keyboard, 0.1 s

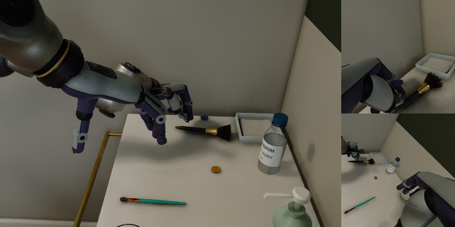R -85 327 409, 0 100 0, 92 0 38, 106, tips 16 -12 136, 28 115 137, 6 116 138, -18 116 134. L 53 552 781, 43 90 -6, -47 17 -86, 0, tips 16 -47 135, 23 -57 138, 6 -53 136, -11 -28 84. Camera 1360, 0 57 82, 100 0 0

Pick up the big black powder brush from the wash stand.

L> z10 ring 0 2 -1
